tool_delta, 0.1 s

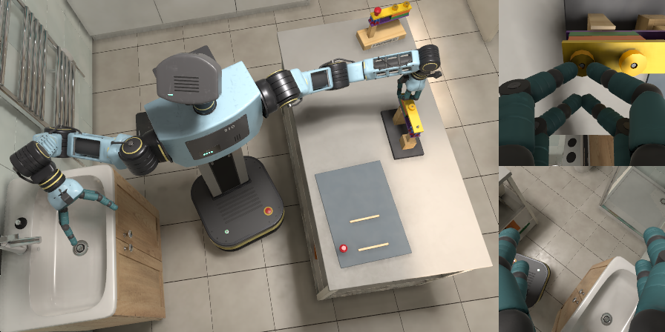R -494 1047 258, 44 73 -52, -69 -10 -72, 112, tips 19 -66 131, 19 66 131, -19 66 131, -19 -66 131. L 483 1402 814, -8 100 -1, 13 0 -99, 7, tips 18 12 130, 19 -12 130, -19 -6 130, -19 6 130. Base. Camera 2379, -7 93 36, 100 7 0

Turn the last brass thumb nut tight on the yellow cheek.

R500500500 L500498500501500518493t500497499i500507498m500509496r500491496 B500500500
